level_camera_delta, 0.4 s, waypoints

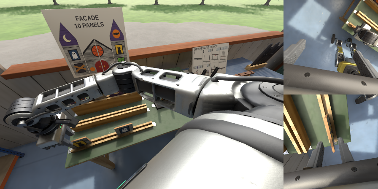R -308 426 138, 0 100 0, 31 0 -95, 33. L -481 -8 11, 0 100 0, 80 0 60, 110. Base. Head -37 47. Camera 551, 0 73 68, 100 0 0

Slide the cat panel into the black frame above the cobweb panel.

R500544500 L500500500 B500500500
